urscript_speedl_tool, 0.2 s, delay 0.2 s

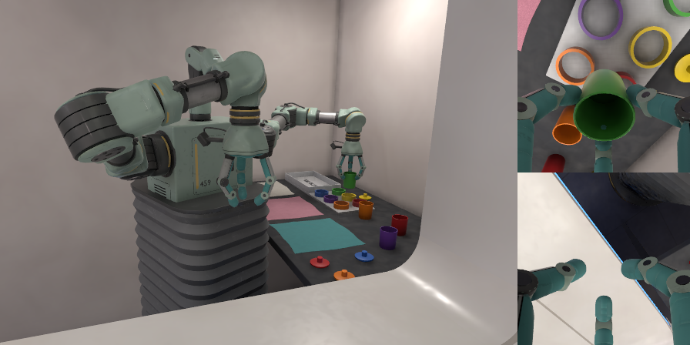R -27 225 702, 0 100 0, 74 0 67, 39, tips 0 -28 146, 24 14 146, -24 14 146. L 388 375 1468, 0 100 -1, 21 1 98, 47, tips 0 33 146, 27 -16 146, -26 -15 146. Base. Camera 1396, 0 24 97, 100 -1 0

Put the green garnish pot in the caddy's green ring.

speedl(in_tool([0.000, 0.000, 0.000, 0.00, 0.00, 0.00]), a=5) # right
rq_move(184) # right
set_thumb([0.000, 0.000, 0.000]) # right
set_index([0.000, 0.000, 0.000]) # right
set_middle([0.000, 0.000, 0.000]) # right
speedl(in_tool([0.045, 0.206, 0.005, 0.00, 0.00, 0.00]), a=5) # left
rq_move(197) # left
set_thumb([0.000, 0.000, 0.000]) # left
set_index([0.000, 0.000, 0.000]) # left
set_middle([0.000, 0.000, 0.000]) # left
set_base([0.000, 0.000, 0.00])
